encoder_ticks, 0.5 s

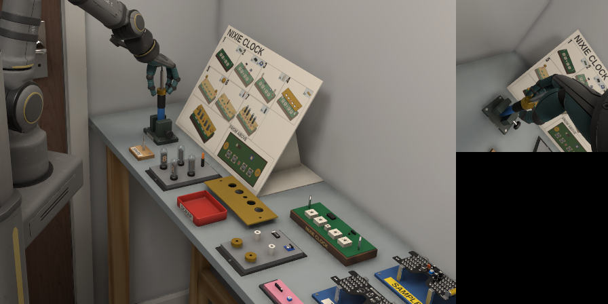R joints 7 9 -16 119 -22 19 36, 462 -182 934, -1 2 -100, 78 -63 -2, 29, tips 12 18 104, 20 60 105, 5 60 105. Torso joints 510. Camera -1169 -741 1659, 87 20 -46, 25 -97 6
2129,2147,1865,3403,1795,2264,2455,29,12,18,104,20,60,105,5,60,105,510

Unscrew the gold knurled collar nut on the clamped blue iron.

1918,2323,1740,3191,1691,2696,3186,30,12,18,104,20,60,105,6,60,105,510
